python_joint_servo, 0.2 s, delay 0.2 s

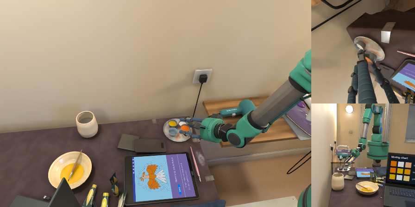R joints -51 2 80 84 21 -40 84, 512 489 72, 66 45 -60, -49 -34 -80, 53. Torso joints 178. Camera -96 777 880, 68 -15 -72, -16 -99 5
arm.servo_j([-0.894, 0.041, 1.399, 1.460, 0.371, -0.703, 1.462])
arm.gripper.move(0.053)
torso.move(0.178)

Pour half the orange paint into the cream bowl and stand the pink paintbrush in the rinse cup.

arm.servo_j([-0.894, 0.016, 1.388, 1.484, 0.379, -0.690, 1.453])
arm.gripper.move(0.046)
